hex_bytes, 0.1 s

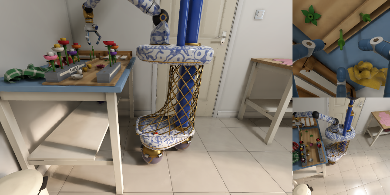R -443 55 1253, 0 100 -1, -94 0 -34, 61, tips 0 -39 140, 33 20 141, -33 19 140. Base. Camera 1015, 0 39 92, 100 -1 0

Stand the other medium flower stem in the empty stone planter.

80080080080080080093C80080D7F37F57F47ED81A7F27EE800800800
